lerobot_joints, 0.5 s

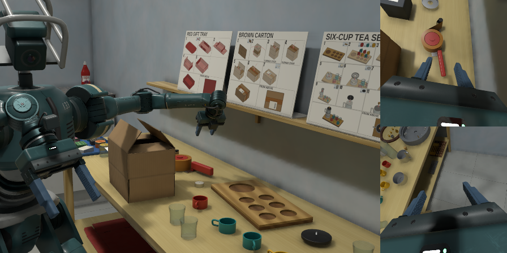R joints 129 61 -115 121 -107 68 64, 507 -256 302, 67 -1 -74, -1 -100 0, 90. L joints 103 102 -99 78 -131 112 111, 166 753 201, -53 39 -76, 60 80 -1, 55. Torso joints 360. Base. Camera 1116 -779 616, -54 81 -21, 83 56 1
{"right_j1.pos": 128.8, "right_j2.pos": 61.3, "right_j3.pos": -114.8, "right_j4.pos": 121.1, "right_j5.pos": -106.6, "right_j6.pos": 67.9, "right_j7.pos": 64.2, "right_grip.pos": 82, "left_j1.pos": 103.1, "left_j2.pos": 101.7, "left_j3.pos": -99.0, "left_j4.pos": 78.4, "left_j5.pos": -130.9, "left_j6.pos": 112.0, "left_j7.pos": 111.1, "left_grip.pos": 50, "t1.pos": 360.2, "forward.pos": 0.0, "left.pos": 0.0, "turn_left.pos": 0.0}

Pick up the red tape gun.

{"right_j1.pos": 128.9, "right_j2.pos": 61.4, "right_j3.pos": -114.8, "right_j4.pos": 121.2, "right_j5.pos": -106.6, "right_j6.pos": 67.9, "right_j7.pos": 64.2, "right_grip.pos": 82, "left_j1.pos": 97.9, "left_j2.pos": 96.1, "left_j3.pos": -112.0, "left_j4.pos": 66.1, "left_j5.pos": -111.1, "left_j6.pos": 102.1, "left_j7.pos": 132.8, "left_grip.pos": 50, "t1.pos": 360.2, "forward.pos": -0.1, "left.pos": -0.1, "turn_left.pos": 0.0}
